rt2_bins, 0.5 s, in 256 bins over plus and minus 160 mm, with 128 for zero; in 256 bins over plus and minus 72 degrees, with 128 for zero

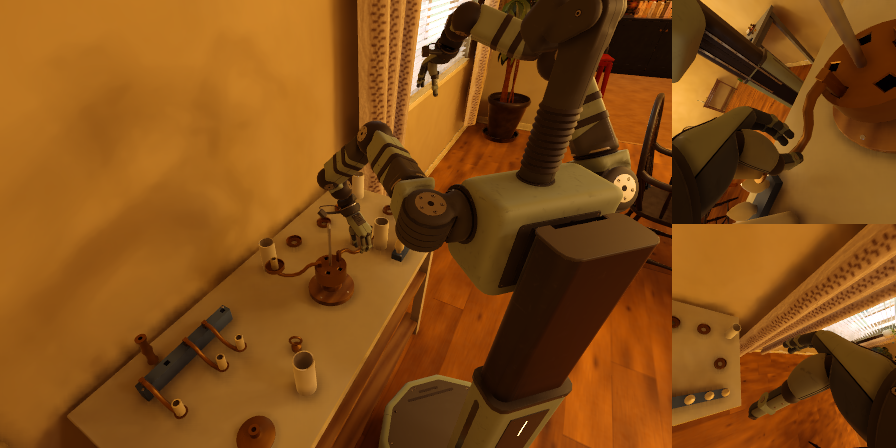R 554 -12 1331, 0 0 -100, 100 0 0, 81, tips 13 -11 103, 20 89 104, 5 90 105, -9 34 55. L 406 239 888, -1 -4 -100, 91 42 -3, 20, tips 13 -23 104, 19 -55 105, 5 -55 105, -8 -34 50. Base. Camera -432 515 1642, 78 -18 -60, -25 -97 -2

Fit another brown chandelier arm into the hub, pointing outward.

0 128 128 128 128 128 128 0 128 128 128 128 128 128 128 128 128 128 128 128 128 128 138 128 128 128 177 128 128 128 129 128 128 128 128 128 128 128 130 128 128 128
